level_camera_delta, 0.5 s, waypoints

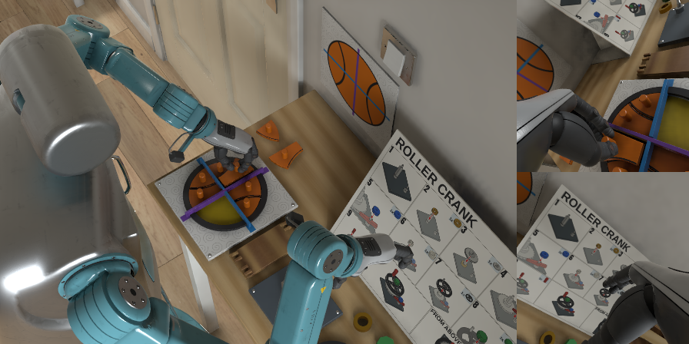R 126 1341 610, 0 100 0, 93 0 38, 96, tips 15 -12 123, 21 106 124, 4 106 125. L -115 1531 943, -1 100 -1, -100 -1 -1, 6, tips 15 -36 124, 21 -56 126, 4 -57 125. Camera 1576, -4 86 52, 100 4 0

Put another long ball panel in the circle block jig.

R500500500 L500508494499499500494t500496499i499503499m500502499
